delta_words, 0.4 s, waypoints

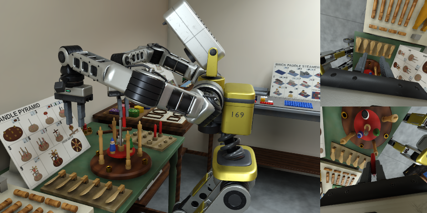R -136 382 1144, 8 98 -20, 95 -1 31, 13. L -264 333 912, 0 100 0, -92 0 38, 36. Base. Camera 642, 1 29 96, 100 -2 0

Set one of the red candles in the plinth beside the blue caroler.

R left 45 down 6 near 30 tipaway 0 close 13 L right 0 B500500500
